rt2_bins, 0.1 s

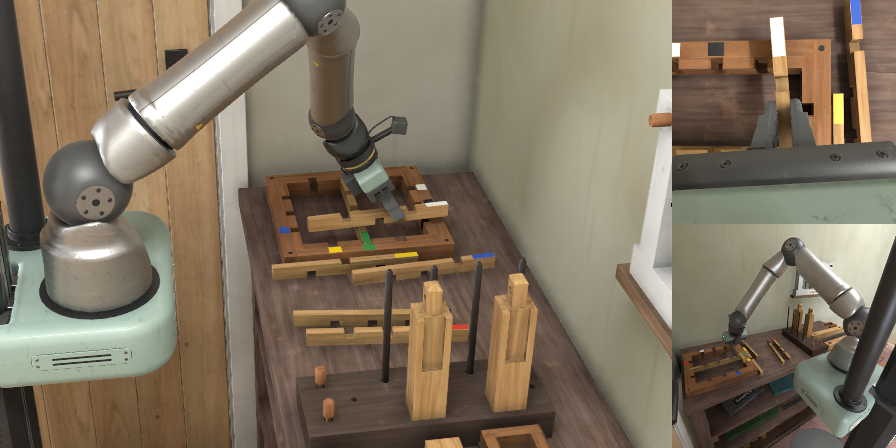R 528 321 73, 51 4 -86, 9 -100 0, 13. Base. Camera 157 -1336 1041, 14 85 -51, 99 -15 1

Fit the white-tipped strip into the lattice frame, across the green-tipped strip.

0 124 150 128 127 129 126 254 128 128 128
